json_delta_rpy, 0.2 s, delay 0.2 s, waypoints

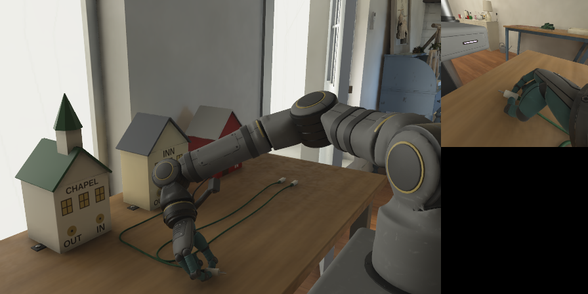R 377 61 771, -63 -16 -76, -24 97 0, 2, tips 14 26 90, 16 46 92, 6 37 54. Base. Camera 13 549 1181, 56 -79 -27, -82 -58 0

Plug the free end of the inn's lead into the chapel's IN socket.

{"arm": {"position": {"x": 5.5, "y": 2.0, "z": 34.1}, "rotation": {"roll": 0.3, "pitch": -0.4, "yaw": -19.0}, "grip": 0.00, "thumb": {"thumb_x": 0.7, "thumb_y": 7.1, "thumb_z": -4.0}, "index": {"index_x": 1.3, "index_y": -10.3, "index_z": -7.1}, "middle": {"middle_x": 0.0, "middle_y": 1.0, "middle_z": -0.9}}, "base": {"forward": 0.7, "left": 0.9, "turn_left": 0.0}}
